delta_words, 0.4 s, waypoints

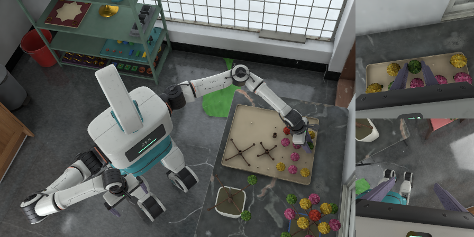R -372 1342 425, 0 100 0, -77 0 -64, 128. L 423 1618 751, 40 91 -13, -30 0 -95, 40. Base. Camera 1671, -12 85 51, 99 14 0

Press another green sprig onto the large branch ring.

R right 0 L left 49 up 62 near 18 tipaway 0 close 39 B500500500
